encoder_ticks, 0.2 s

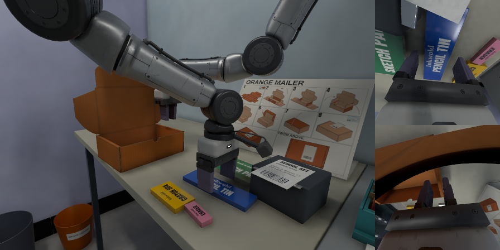R joints 18 -7 -17 72 -1 -91 17, 490 -79 121, 0 0 -100, 2 -100 0, 24. L joints 41 12 -125 95 30 -64 -64, 166 29 32, 0 0 -100, -3 100 0, 76. Torso joints 588. Base. Camera -85 368 260, 70 -67 -23, -69 -72 1
2250,1971,1856,2864,2036,1018,2242,24,2516,2187,622,3129,2391,1322,1325,76,588,0,0,2048

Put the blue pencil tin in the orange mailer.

2249,1971,1856,2863,2036,1019,2242,24,2501,2180,623,3092,2384,1343,1314,62,588,0,0,2048
